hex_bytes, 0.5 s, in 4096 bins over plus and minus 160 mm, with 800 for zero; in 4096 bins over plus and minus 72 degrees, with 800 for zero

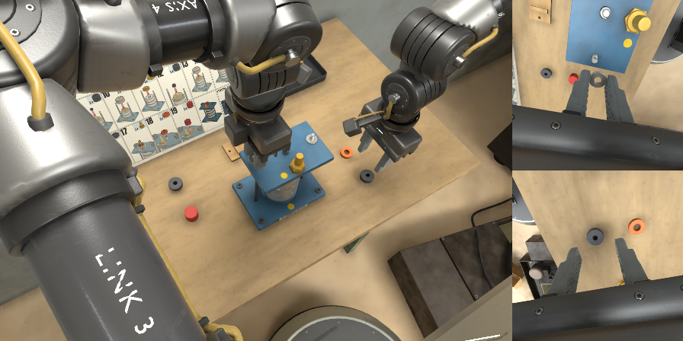R 256 642 399, -1 100 0, -50 -1 86, 44. L 13 521 323, 0 100 1, 50 1 -86, 21. Camera 739, 2 87 49, 100 -3 0

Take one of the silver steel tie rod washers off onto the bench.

AF39993C480080080099345A9E6B91800800800E90
